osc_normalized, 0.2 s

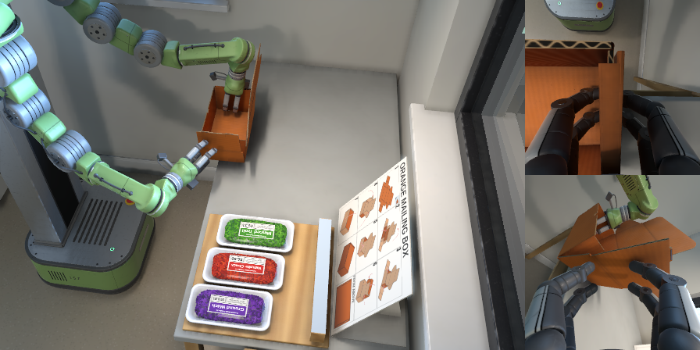R 576 -145 899, 40 91 -13, 43 -6 90, 48, tips 18 -32 146, 18 31 146, -18 31 147, -18 -32 147. L 595 197 798, -16 4 -99, 0 100 4, 3, tips 18 4 144, 18 -15 144, -18 -14 143, -18 5 145. Base. Camera 888 -1263 2104, -8 66 -75, 99 13 1

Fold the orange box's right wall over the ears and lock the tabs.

[0.013, 0.106, 0.034, -0.127, -0.262, 0.232, 0.30, 0.000, 0.008, 0.000, 0.000, -0.010, -0.002, 0.000, 0.000, 0.000, 0.000, 0.000, 0.000, 0.000, 0.000, 0.000, 0.000, 0.000, 0.000, 1.00, 0.000, 0.000, 0.000, 0.000, 0.000, 0.000, 0.000, 0.000, 0.000, 0.000, 0.000, 0.000, 0.000, 0.000, 0.000]
